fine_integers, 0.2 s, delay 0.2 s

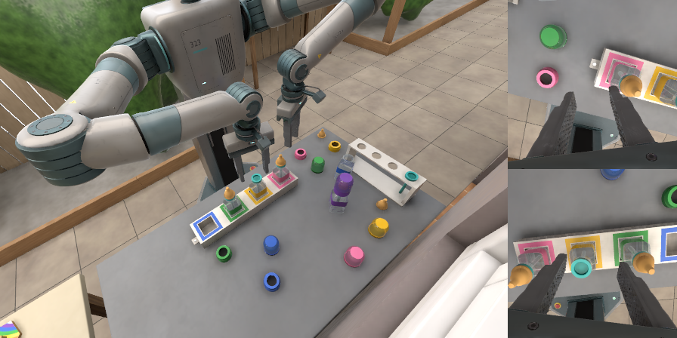R 477 -126 208, -1 0 -100, -29 -96 1, 70. L 439 71 201, 0 0 -100, 38 -93 1, 46. Base. Camera 865 -354 760, -55 33 -76, 61 79 -10
47704,-12610,20798,31026,-4575,-150,6969,43934,7075,20090,30769,6061,62,4572,0,0,0

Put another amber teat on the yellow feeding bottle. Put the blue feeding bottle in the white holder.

51704,-884,20778,29854,-9769,-20,6960,41306,17478,15307,30801,6066,18,4572,1,7,0
